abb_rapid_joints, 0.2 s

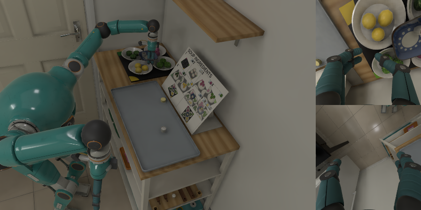R joints 6 141 36 64 -49 110 100, 469 -406 312, 0 0 -100, 0 100 0, 126, tips 0 -75 146, 12 74 147, -12 74 147. L joints 89 107 -50 80 -77 100 95, 458 564 117, 0 0 -100, -6 100 0, 29, tips 0 24 145, 12 -22 146, -12 -23 146. Torso joints 355. Base. Camera 642 -784 1039, -6 72 -69, 99 15 7
T_ROB_R: MoveAbsJ [6.3,140.8,36.4,64.3,-48.8,109.7,100.1], vmax, fine, tool0;
T_ROB_R: g_MoveTo 126.1;
T_ROB_R: Set_thumb [0.0,-74.9,145.6];
T_ROB_R: Set_index [11.5,73.6,146.7];
T_ROB_R: Set_middle [-11.5,73.6,146.7];
T_ROB_L: MoveAbsJ [88.5,107.0,-50.5,80.2,-76.7,100.2,94.8], vmax, fine, tool0;
T_ROB_L: g_MoveTo 29.3;
T_ROB_L: Set_thumb [0.0,23.8,145.2];
T_ROB_L: Set_index [11.5,-22.1,146.0];
T_ROB_L: Set_middle [-11.5,-22.9,146.3];
Set_torso [355.2];
Set_base [0.0,0.0,0.0];

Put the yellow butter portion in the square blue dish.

T_ROB_R: MoveAbsJ [6.3,140.8,36.5,64.2,-48.7,109.6,100.0], vmax, fine, tool0;
T_ROB_L: MoveAbsJ [92.3,101.3,-49.5,83.6,-79.1,102.7,106.2], vmax, fine, tool0;
T_ROB_L: Set_thumb [0.0,23.5,145.2];
T_ROB_L: Set_index [11.5,-21.4,146.0];
T_ROB_L: Set_middle [-11.5,-22.3,146.2];
Set_base [0.0,0.3,0.0];
